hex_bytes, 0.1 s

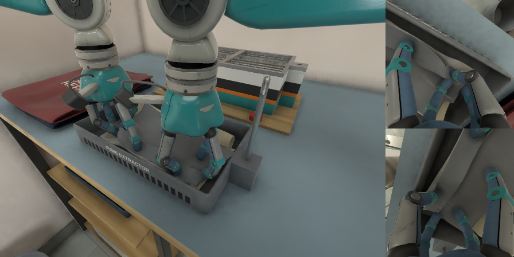R -2 209 206, 0 100 1, 75 0 66, 34, tips 0 -28 123, 75 0 122, 0 19 123, -33 0 123. L -150 212 297, 0 100 -1, -74 0 -67, 0, tips 0 9 124, 75 0 122, 0 -3 117, -36 0 123. Base. Head 12 36. Camera 238, 0 58 81, 100 0 0

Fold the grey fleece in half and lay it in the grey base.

80C803808800800800BA7800800800800800800800800800800800800800800800800800800FFF800800800800800800800800800800800800800800800800800
